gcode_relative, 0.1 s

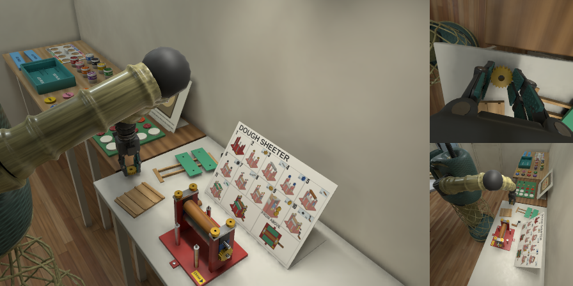R 515 202 36, -1 1 -100, 100 7 -1, 39. Base. Camera 342 -882 913, 36 73 -58, 91 -42 3

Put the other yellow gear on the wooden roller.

G91 G1 X2.5 Y-12.0 Z18.8 A0.7 B0.2 C-1.0 S25.9
